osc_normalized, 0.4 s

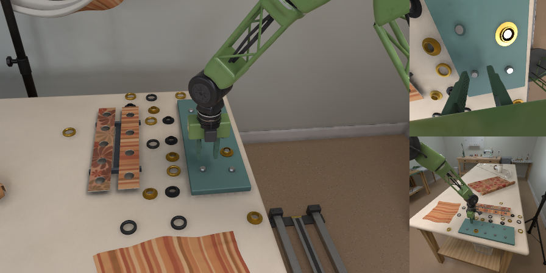R 789 -150 54, 0 0 -100, -88 -47 0, 38. Base. Camera 539 633 784, 25 -74 -62, -94 -34 4

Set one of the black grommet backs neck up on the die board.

[0.230, 0.480, -0.011, 0.000, 0.000, 0.000, 0.27, 0.000, 0.000, 0.000]
